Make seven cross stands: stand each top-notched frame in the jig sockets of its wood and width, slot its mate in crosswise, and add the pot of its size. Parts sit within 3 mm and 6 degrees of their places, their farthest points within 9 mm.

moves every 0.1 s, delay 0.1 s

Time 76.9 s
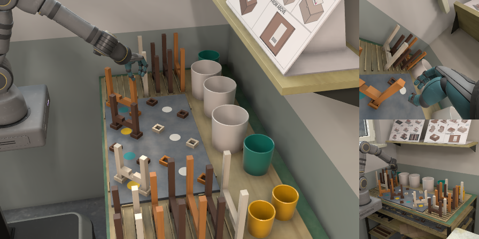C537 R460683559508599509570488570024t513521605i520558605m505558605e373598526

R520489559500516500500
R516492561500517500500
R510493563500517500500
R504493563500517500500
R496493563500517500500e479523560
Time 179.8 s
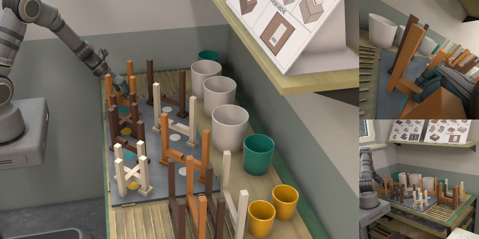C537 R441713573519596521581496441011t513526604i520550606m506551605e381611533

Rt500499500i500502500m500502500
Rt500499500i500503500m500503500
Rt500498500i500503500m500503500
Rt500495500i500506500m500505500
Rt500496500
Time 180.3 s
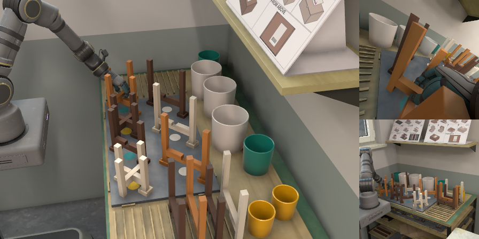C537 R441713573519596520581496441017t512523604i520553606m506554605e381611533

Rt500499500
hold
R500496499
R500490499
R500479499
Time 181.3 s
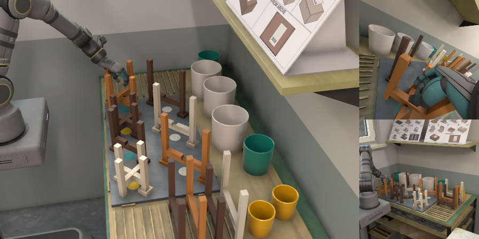C537 R441696573517596520581498441024t512521604i520558606m506558605e377604524

R498488502498498512500
R498503502498498514500
R499514503498498515500
R498522503497498515500
R498525503497498514500
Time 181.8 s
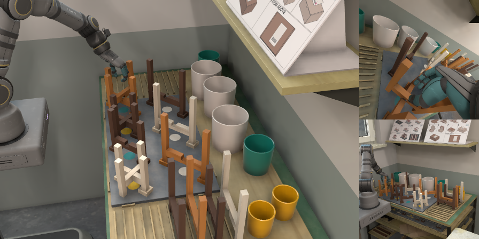C537 R439696574499598517582511443024t512521604i520558606m506558605e379604523

R498526502498498514500
R498522502499498512500
R499516500499498509500
R500509500499499505500
R500505499
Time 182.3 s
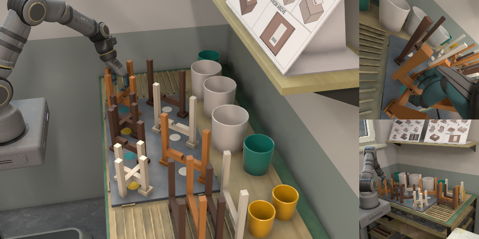C537 R438706575481597514580524445024t512521604i520558606m506558605e387610526

hold
hold
hold
R500501499
R500504498
R501507498
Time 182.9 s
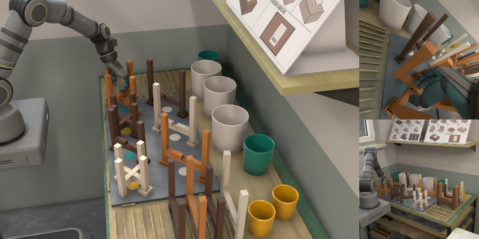C537 R438707575480597514580525445024t512521604i520558606m506558605e388611527

R501508499
R501510499i500501500
R500512499i500503500
R500514499
R499515500i500505501
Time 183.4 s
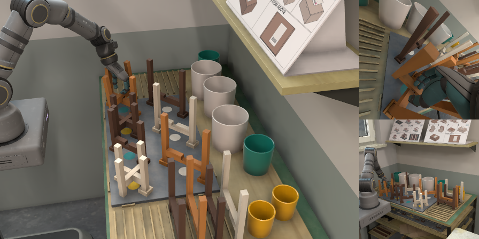C537 R438710575480597514580524445022t512521604i520554604m506557605e388612528

R499514500i500506502
R498516500m500502501
hold
Ri501505501
R499506499i501506501
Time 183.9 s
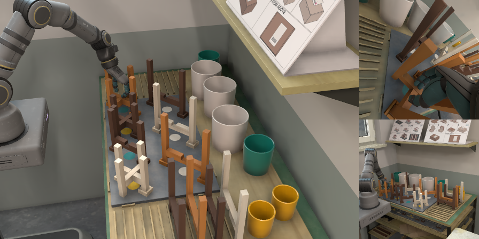C537 R438713575481597514580524445022t512521604i520555605m506557605e389613529

Ri501507501m499502501
Ri501507502
R499504499i501508502m500503501
R499498499
R499489499i501508502m500503501
R500471499
R501453498i500501500m500499500
R503441491500499500500i500496499
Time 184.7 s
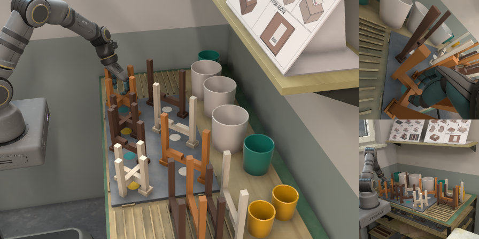C537 R438707575480597514580524445028t512521604i521563607m505559606e388612528

R504439483499497500500i500495499
R508444469498495499500
R511452457497493499500
R513463446496492499500
R515471440495491498500
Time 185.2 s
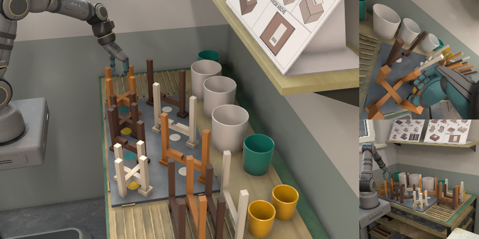C537 R440683563480598510584522450025t512521604i521558606m505558606e380602516

R516479437494491498500
R516484435494490498500
R516489434494490498500
R516492434495490498500
R516494434495490498500
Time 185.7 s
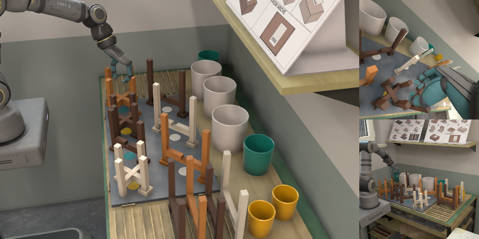C537 R447675535483599500591516462025t512521604i521558606m505558606e370596504

R516496434495490498500
R516498434494490498500
R516500434494490498500
R517501434494490498500
R517502434495490497500
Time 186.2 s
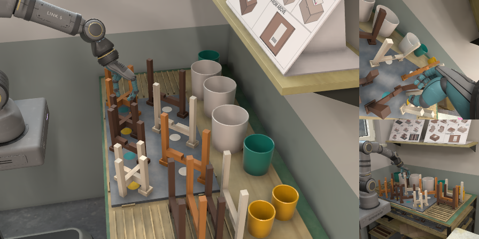C537 R454674505486599489596511475025t512521604i521558606m505558606e364594497

R516502434495490497500
R516503433495490498500
R516503433494490498500
R517503433494489498500
R516502434494489497500
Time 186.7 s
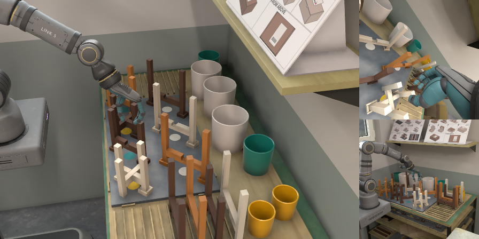C537 R461675475492598480599506489025t512521604i521558606m505558606e366595495

R516502433494489497500
R516502433494490497500
R516503434494489498500
R516503434494489498500
R516503436495489498500
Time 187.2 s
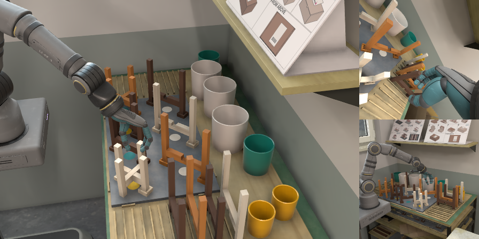C537 R467676445499596472600502505025t512521604i521558606m505558606e377598489

R514502442495491497500
R512502451496492497500
R509501465497494498500
R506501477498496499500
R503500489
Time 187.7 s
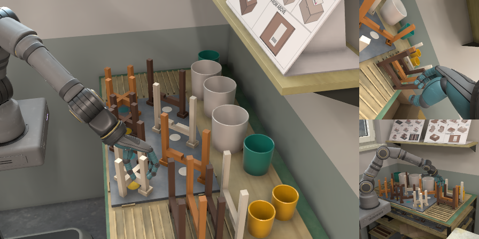C537 R473677421506594466598500518025t512521604i521558606m505558606e387605475

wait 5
R501500501
hold
R501501501
hold
hold
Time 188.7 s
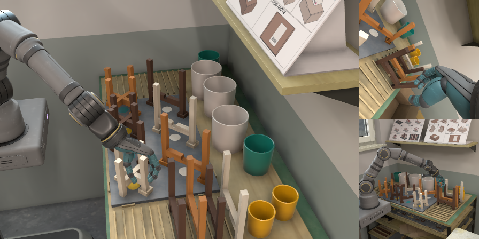C537 R473677420506594466598500518025t512521604i521558606m505558606e387605475

hold
B501501500
B507507500
B517517500
B528529500
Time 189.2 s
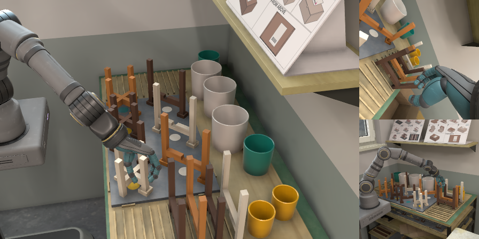C537 R474677422507594466598500518025t512521604i520558606m505558606e388605475

B536537500
B539540500
B536537500
B528529500
B516517500
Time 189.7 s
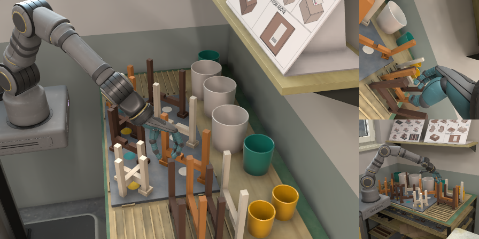C537 R488677444506594466598500518025t512521604i521558606m505558606e401605496

hold
hold
hold
hold
hold
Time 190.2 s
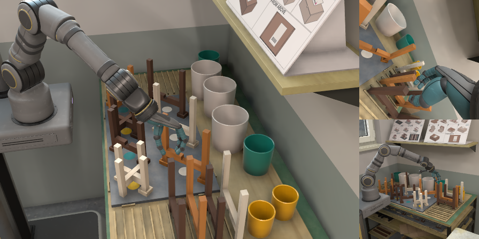C537 R490677446506594466598500518025t512521604i521558606m505558606e404605500

hold
hold
R501500495
R502501489
R505503478
R506505469
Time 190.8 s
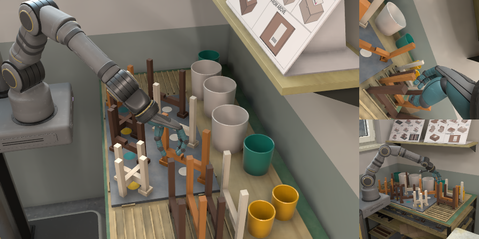C537 R490677444506594466598500518025t512521604i521558606m505558606e404606500

R507505465
R506505467
R505503476
R503502484
R502500493
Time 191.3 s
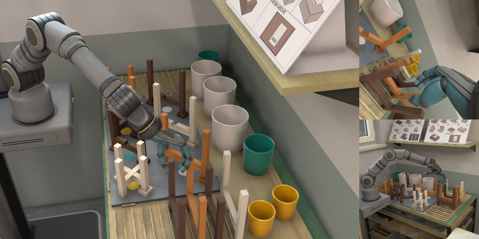C537 R493679431506594466598500518025t512521604i521558606m505558606e409613492

R501500497
hold
hold
hold
R500506500
R500514500
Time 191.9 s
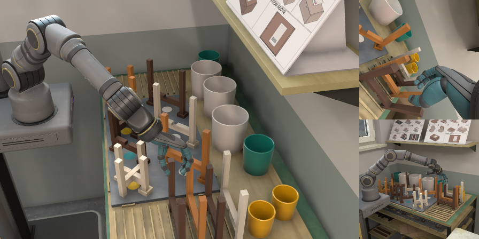C537 R493679429506594466598500518025t512521604i521558606m505558606e410615490

R500529500
R501542501
R501554501
R501559500
R500558500
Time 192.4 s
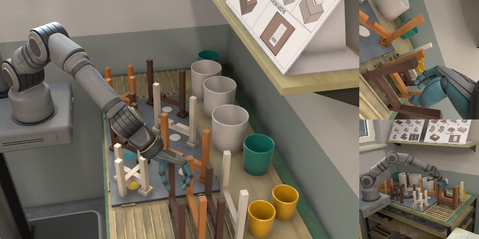C537 R493695429506594466598500518025t512521604i521558606m505558606e412619487

R500553500
R500543501
R500533501
R501523501
R500516500
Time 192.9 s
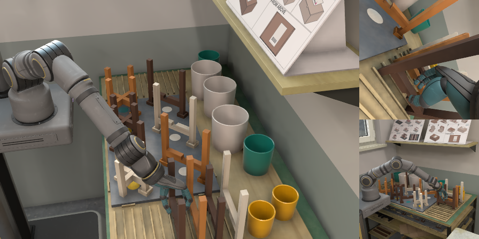C537 R493716429506594466598500518025t512521604i521558606m505558606e413628480

R500509500
hold
hold
Rt500502500i499496500m500497500
Rt500505500i499494500m500494500
Ri500494500
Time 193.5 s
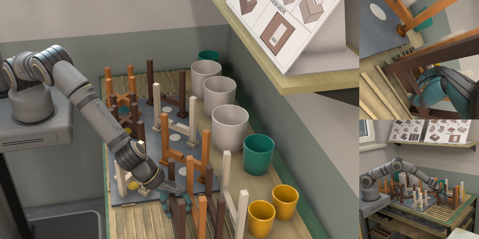C537 R493719429506594466598500518022t513522604i520556606m505557606e414631478

Rt500504500i500494500m500494500
Rt500504500i500494500m500494500
Rt500501500i500498500m500498500
Rt501508498i499496498m500497498
Rt502516495i499493497m500494496
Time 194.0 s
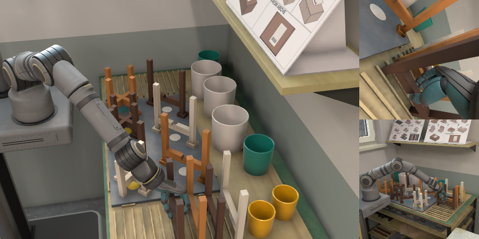C537 R493719429506594466598500518014t512524605i520551606m505551606e414631478

Rt502521492i498491496m499492495
Rt502519493
Rt502519493i498490496m499491496
hold
hold
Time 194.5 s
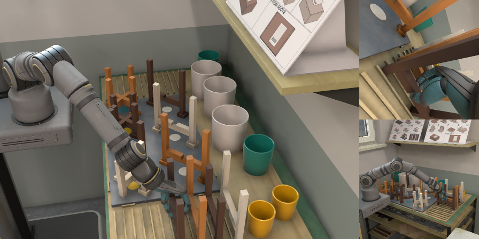C537 R493719429506594466598500518011t513527604i520551605m505551605e414631478

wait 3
R500499500
hold
hold
R500494500
R499487500
R496478500
R494470500
R495458501
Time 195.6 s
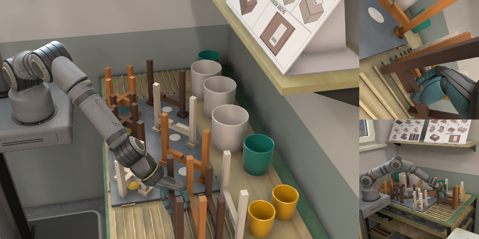C537 R492715429506594466598500518011t513527604i520551605m505551605e413629479

R497447504499501500500
R499439510
R499437516500502500500
R499438523500504500500
R499442531500505500500
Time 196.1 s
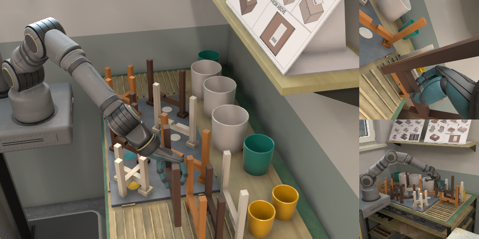C537 R491690433506593465599500517011t513527604i520551605m505551605e409616488

R498448540499506501500
R498453547499507501500
R498460552499508501500t501519493
R498465556500509500500
R497472560500510500500
